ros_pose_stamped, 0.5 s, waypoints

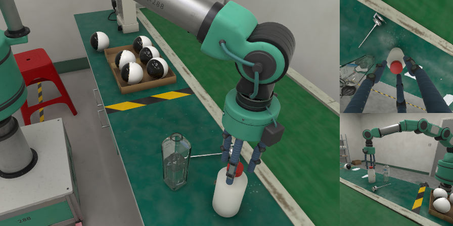R 789 674 167, 0 0 -100, 34 94 0, 58. Camera 1111 380 689, -70 28 -66, 36 93 1
pose: {position: {x: 0.7894, y: 0.6736, z: 0.1670}, orientation: {x: -0.173, y: -0.985, z: 0.000, w: 0.000}}
gripper: {position: 0.0584}

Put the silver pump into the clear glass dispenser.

pose: {position: {x: 0.7616, y: 0.6927, z: 0.2064}, orientation: {x: -0.169, y: -0.986, z: 0.000, w: 0.000}}
